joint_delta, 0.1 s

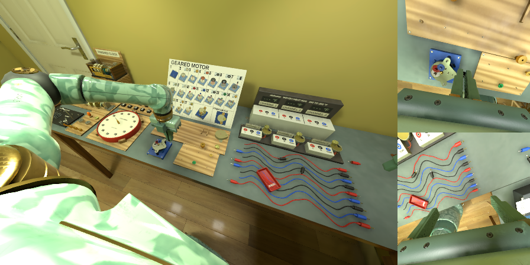R joints 97 57 -76 90 136 -129 80, 519 -355 232, 0 0 -100, 0 -100 0, 110. L joints 95 70 -104 117 108 -90 84, 413 339 76, 0 0 -100, 17 -98 0, 5. Torso joints 305. Base. Camera 147 39 530, 58 33 -74, 49 -87 0

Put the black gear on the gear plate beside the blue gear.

L492558503503496501446495 B500500500
